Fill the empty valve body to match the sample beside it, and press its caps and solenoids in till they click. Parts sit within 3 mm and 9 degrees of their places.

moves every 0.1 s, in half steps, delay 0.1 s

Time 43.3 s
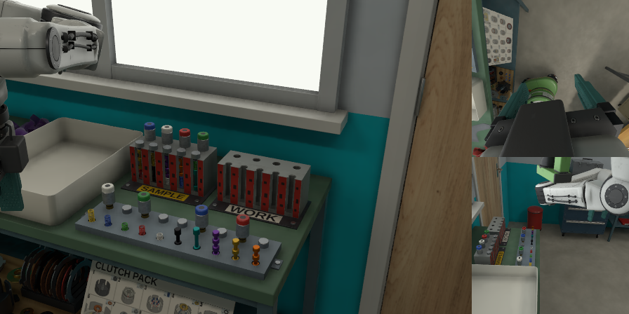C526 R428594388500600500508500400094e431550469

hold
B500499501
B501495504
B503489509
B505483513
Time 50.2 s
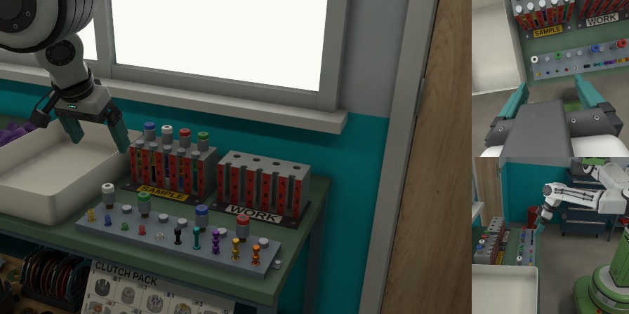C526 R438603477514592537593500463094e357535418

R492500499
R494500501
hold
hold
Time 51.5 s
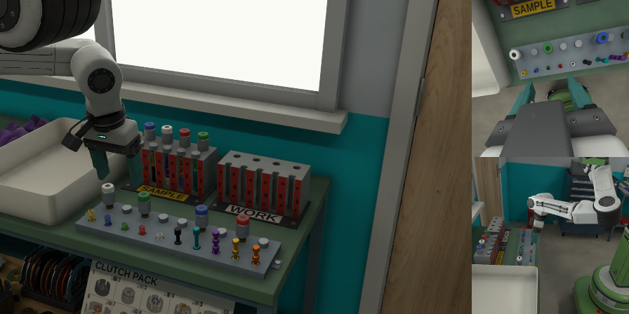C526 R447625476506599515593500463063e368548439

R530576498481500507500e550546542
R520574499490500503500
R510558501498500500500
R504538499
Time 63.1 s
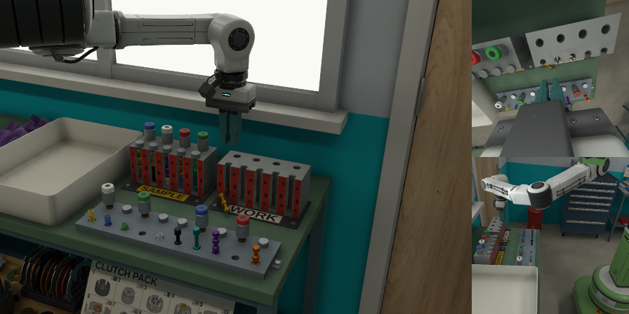C526 R500616509500600500593500463010e422549481

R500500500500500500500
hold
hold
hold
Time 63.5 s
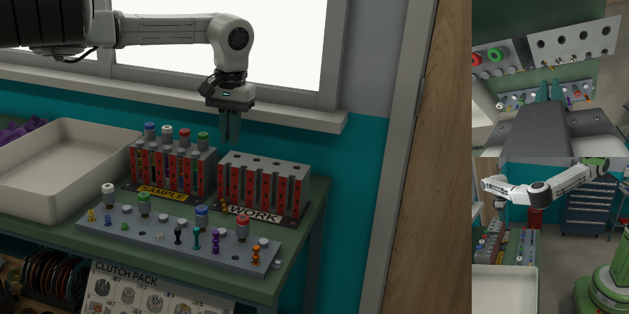C526 R500616509500600500593500463010e422549481

R499504496504494499518
R499512492508488499500
R498520486512480498500
R498526484514474498500
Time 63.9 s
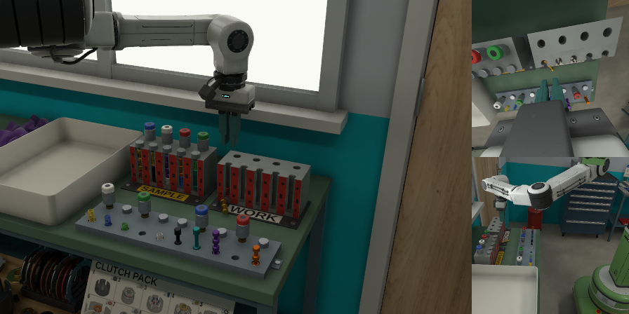C526 R499617508500600502594500467010e421550481

R498528482518472498500
R498530484518472498500
R498530482518472498500
R498530484518470498500e499518492
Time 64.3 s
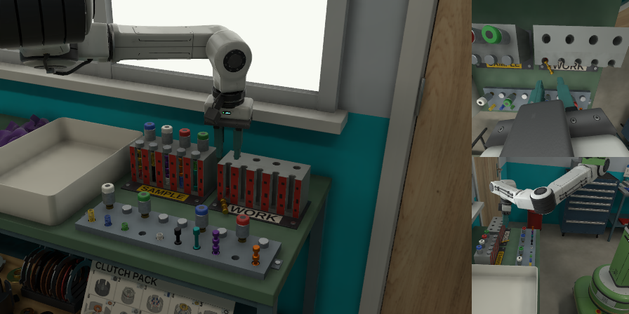C526 R499623505500599514599502486028e419555478

R496530486518470500500
R496534488518472500500
R496552486514478498500
R498568486510486499500
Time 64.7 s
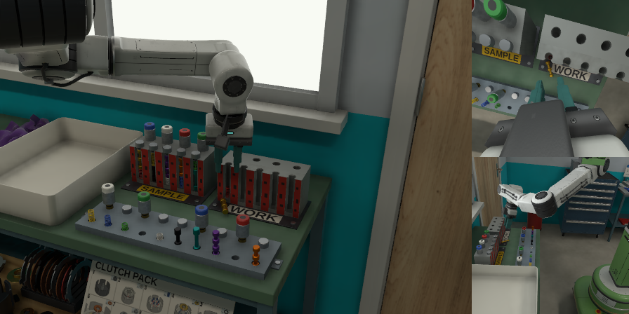C526 R498630502497596527600501507028e419560476

R499572490
R499564496502498500500e511526488
R498548498
R500532500
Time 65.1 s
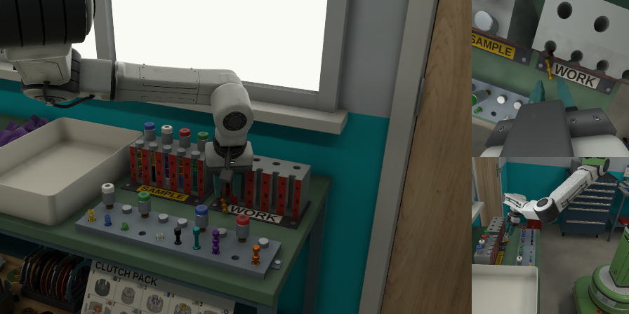C526 R498644500496595531599500514028e421568472

R500520498
R500512500
R500506500
R500504500
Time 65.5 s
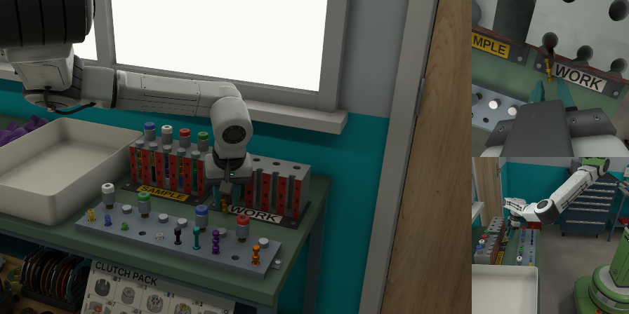C526 R498650500496595531599500514028e421570471

hold
hold
hold
R500508500
R500516500
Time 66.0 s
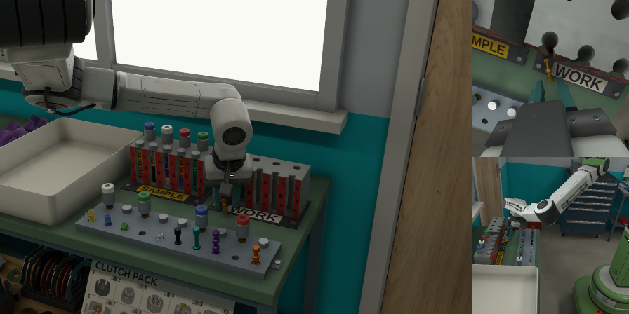C526 R498650500496595531599500514028e421570471

R500522498
R500520498
R500520498
R500518500
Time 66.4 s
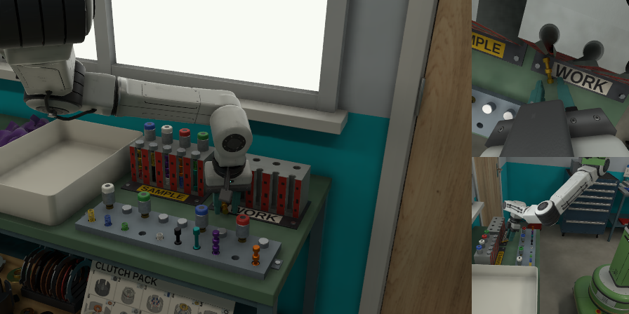C526 R498654500496595531599500514028e422572470

hold
R502504500
hold
R500500500498500500481
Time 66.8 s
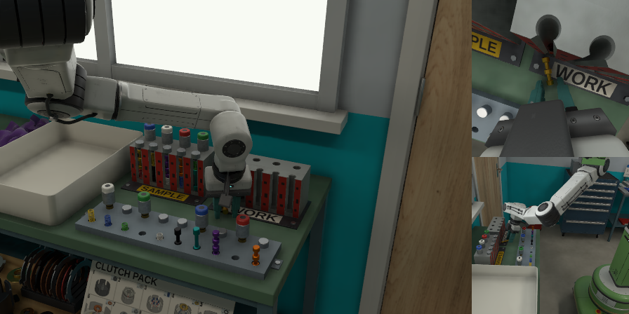C526 R498657500496595531599500514028e423573469

hold
hold
hold
hold
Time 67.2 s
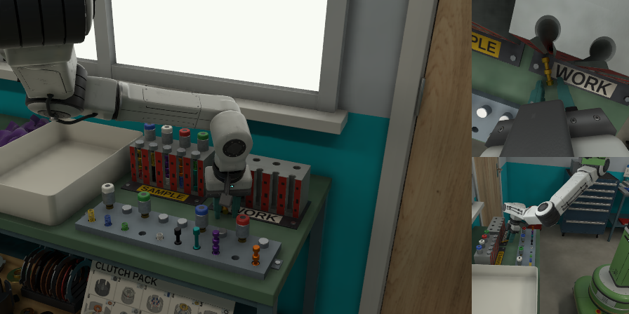C526 R498657500496595530599500514028e423573469

hold
hold
hold
R501488496
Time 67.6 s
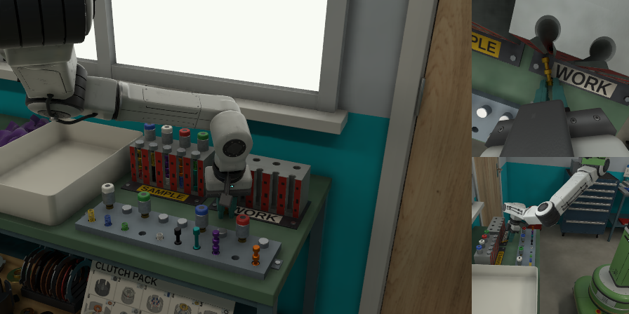C526 R498657500496595530599500514013e423573469

R501468492e495484509
R501454490e492476513
R501452492
R501464496
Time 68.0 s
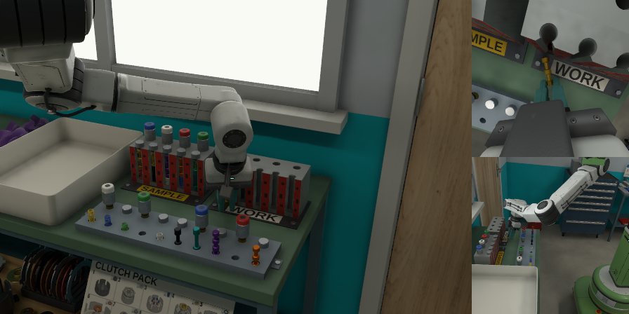C526 R498650499496595530599500514013e422571471

R500482500
hold
hold
hold
R500476500
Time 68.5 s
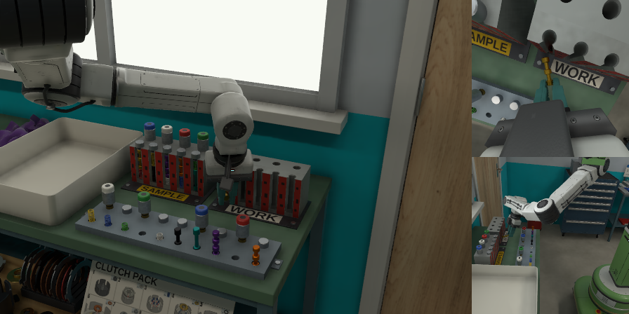C526 R498647498496595530599500514013e421569472

R500452498
R500424500e490464517
R500406500e491456521
R500394502e491450523
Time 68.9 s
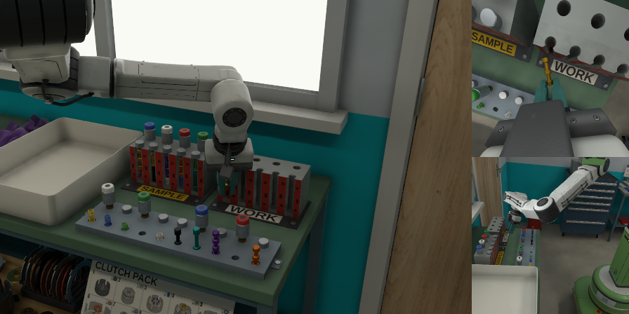C526 R498638498496595530599500514013e419565473

R500400502500496498500e490456517
R501432504500488488500
R501468506501480480500
R501490508500476474500
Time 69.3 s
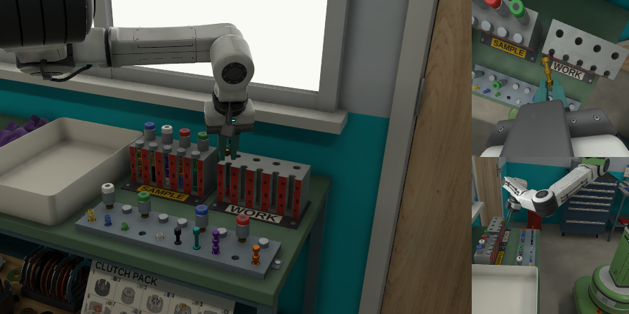C526 R498618499498595530598496517013e417557476

R503494510500476472500
R501494510500476472500
R501494508502476471500
R501496508502476471500e469530466
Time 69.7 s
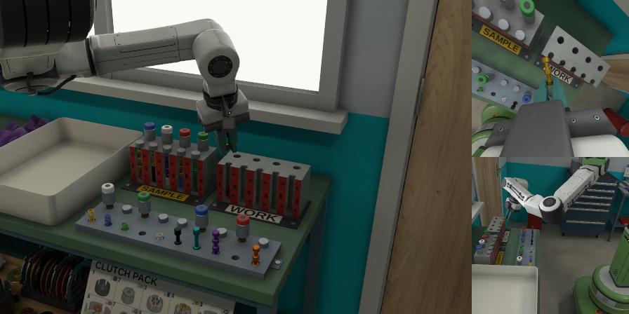C526 R499617501511594531591478534013e410563470

R501496510500476472500
R499496510500476472500
R499496510500476472500
R501496510500476474500
